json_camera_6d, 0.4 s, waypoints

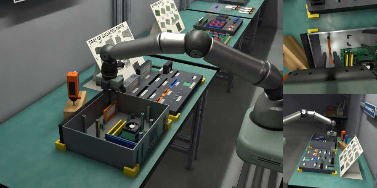R -138 30 1380, -3 87 49, 90 24 -37, 22. Base. Camera 800, 3 -87 -49
{"arm": {"position": [-0.138, 0.030, 1.380], "rotation": [0.435, -0.426, 0.793, 0.900, 0.238, -0.366], "gripper": 0.022}, "base": [0.000, 0.000, 0.000]}

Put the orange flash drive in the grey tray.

{"arm": {"position": [-0.139, 0.063, 1.398], "rotation": [0.441, -0.419, 0.794, 0.897, 0.240, -0.372], "gripper": 0.022}, "base": [0.000, 0.000, 0.000]}
